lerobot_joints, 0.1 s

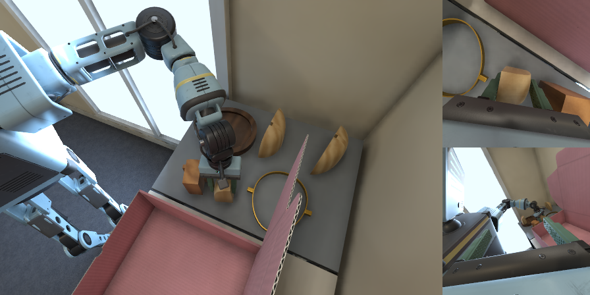R joints 74 32 -21 106 -50 75 -21, 396 -97 1323, -25 97 -7, 95 23 -21, 110. L joints -21 93 15 100 -84 55 -34, 404 527 920, 22 -15 -96, -66 -75 -4, 55. Torso joints 484. Base. Camera 629 412 1596, -44 25 -86, 58 81 -6
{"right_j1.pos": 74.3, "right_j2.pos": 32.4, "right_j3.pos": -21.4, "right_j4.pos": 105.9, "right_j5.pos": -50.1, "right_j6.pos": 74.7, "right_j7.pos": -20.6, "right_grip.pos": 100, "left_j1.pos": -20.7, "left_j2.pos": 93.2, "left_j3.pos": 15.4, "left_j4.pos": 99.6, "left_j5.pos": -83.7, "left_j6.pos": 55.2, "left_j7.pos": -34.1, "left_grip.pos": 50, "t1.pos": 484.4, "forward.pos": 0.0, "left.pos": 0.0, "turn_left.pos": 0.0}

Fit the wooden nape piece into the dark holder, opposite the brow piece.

{"right_j1.pos": 74.3, "right_j2.pos": 32.4, "right_j3.pos": -21.4, "right_j4.pos": 106.0, "right_j5.pos": -50.1, "right_j6.pos": 74.7, "right_j7.pos": -20.6, "right_grip.pos": 100, "left_j1.pos": -16.2, "left_j2.pos": 89.8, "left_j3.pos": 17.1, "left_j4.pos": 100.6, "left_j5.pos": -86.4, "left_j6.pos": 61.7, "left_j7.pos": -32.4, "left_grip.pos": 41, "t1.pos": 484.6, "forward.pos": -0.1, "left.pos": 0.2, "turn_left.pos": 0.0}
